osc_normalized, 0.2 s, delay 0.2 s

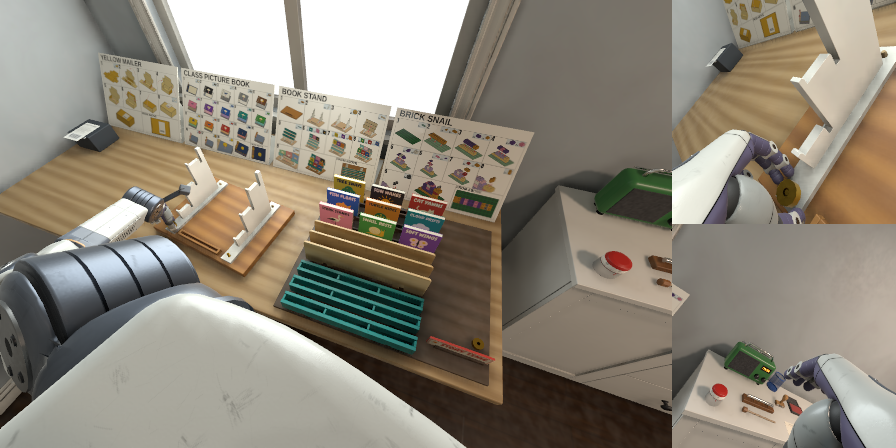R 501 -405 377, 53 0 -85, 85 0 53, 96, tips 15 -12 123, 21 106 124, 4 106 125, -13 107 122, -28 104 102. L 226 793 50, -1 0 -100, -25 -97 0, 33, tips 16 -23 124, 23 -71 126, 6 -71 125, -10 -40 65, -21 -39 59. Base. Head 37 52. Camera 110 44 750, 49 36 -79, 60 -80 0

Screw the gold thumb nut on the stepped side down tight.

[0.000, 0.000, 0.000, 0.000, 0.000, 0.000, -1.00, 0.000, 0.000, 0.000, 0.000, 0.000, 0.000, 0.000, 0.000, 0.000, 0.000, 0.000, 0.000, 0.000, 0.000, 0.000, 0.000, 0.000, 0.000, 0.000, 0.000, 0.505, 0.30, 0.000, 0.000, 0.000, 0.000, 0.000, 0.000, 0.000, 0.000, 0.000, 0.000, 0.000, 0.000, 0.000, 0.000, 0.000, 0.000, 0.000, 0.000, 0.000, 0.000]
